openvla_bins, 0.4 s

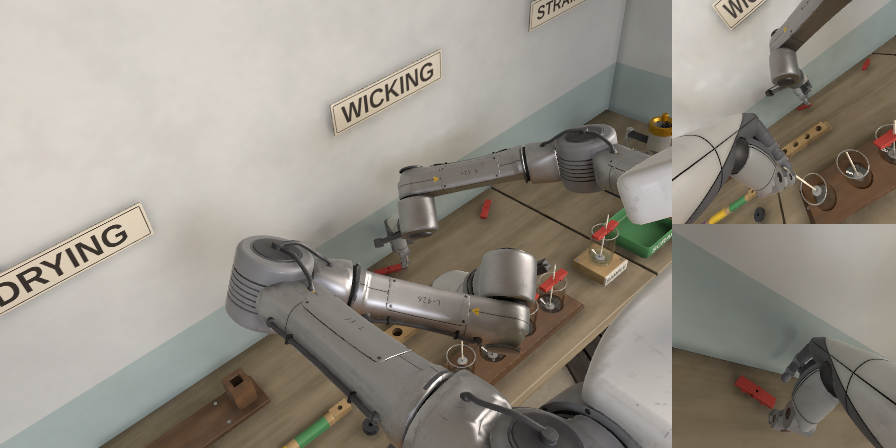R 150 74 1434, 13 73 67, -25 -63 74, 27, tips 14 21 134, 17 81 136, 7 47 80, -11 43 71. L 219 171 1075, 13 74 66, 61 46 -64, 0, tips 17 -40 134, 18 -56 135, 7 -47 77, -11 -44 68. Base. Camera 1040, -14 -76 -64

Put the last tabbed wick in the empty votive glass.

128 128 128 128 128 128 66 128 128 128 128 128 128 128 128 128 128 128 128 134 158 153 131 127 129 0 128 128 128 128 128 128 128 128 128 128 128 128 128 128 128
